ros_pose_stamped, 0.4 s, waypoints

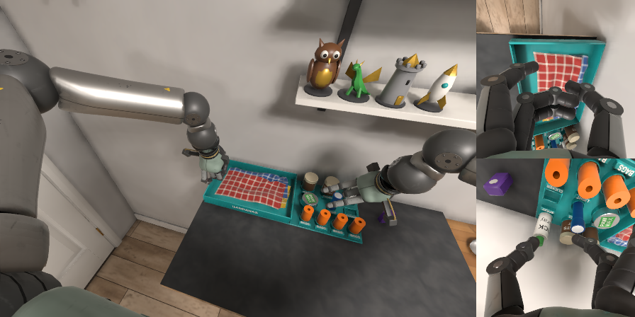R 610 -210 143, 48 3 -88, -38 91 -17, 48, tips 0 -34 145, 23 102 129, 0 32 147, -23 102 129. L 578 241 116, 31 0 -95, 95 -1 31, 0, tips 0 22 137, 23 -32 146, 0 20 110, -23 20 110. Base. Camera 134 25 651, 69 22 -69, 31 -95 0
right_pose: {position: {x: 0.6100, y: -0.2104, z: 0.1427}, orientation: {x: -0.208, y: 0.946, z: -0.037, w: 0.244}}
right_gripper: {position: 0.0478}
right_thumb: {thumb_x: 0.0000, thumb_y: -0.0336, thumb_z: 0.1448}
right_index: {index_x: 0.0230, index_y: 0.1024, index_z: 0.1291}
right_middle: {middle_x: 0.0000, middle_y: 0.0319, middle_z: 0.1467}
right_ring: {ring_x: -0.0230, ring_y: 0.1022, ring_z: 0.1294}
left_pose: {position: {x: 0.5779, y: 0.2409, z: 0.1162}, orientation: {x: 0.700, y: 0.696, z: 0.111, w: 0.112}}
left_gripper: {position: 0.0000}
left_thumb: {thumb_x: 0.0000, thumb_y: 0.0225, thumb_z: 0.1367}
left_index: {index_x: 0.0230, index_y: -0.0325, index_z: 0.1465}
left_middle: {middle_x: 0.0000, middle_y: 0.0199, middle_z: 0.1100}
left_ring: {ring_x: -0.0230, ring_y: 0.0200, ring_z: 0.1099}
base: {forward: 0.0000, left: 0.0000, turn_left: 0.000}

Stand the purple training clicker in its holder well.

right_pose: {position: {x: 0.6072, y: -0.2450, z: 0.1476}, orientation: {x: -0.399, y: 0.878, z: -0.075, w: 0.253}}
right_gripper: {position: 0.0481}
right_thumb: {thumb_x: 0.0000, thumb_y: -0.0340, thumb_z: 0.1449}
right_index: {index_x: 0.0230, index_y: 0.1025, index_z: 0.1290}
right_middle: {middle_x: 0.0000, middle_y: 0.0318, middle_z: 0.1467}
right_ring: {ring_x: -0.0230, ring_y: 0.1021, ring_z: 0.1294}
left_pose: {position: {x: 0.5783, y: 0.2414, z: 0.1158}, orientation: {x: 0.701, y: 0.696, z: 0.109, w: 0.109}}
left_thumb: {thumb_x: 0.0000, thumb_y: 0.0234, thumb_z: 0.1373}
left_index: {index_x: 0.0230, index_y: -0.0331, index_z: 0.1465}
left_middle: {middle_x: 0.0000, middle_y: 0.0196, middle_z: 0.1101}
left_ring: {ring_x: -0.0230, ring_y: 0.0198, ring_z: 0.1108}
base: {forward: 0.0001, left: 0.0002, turn_left: 0.001}
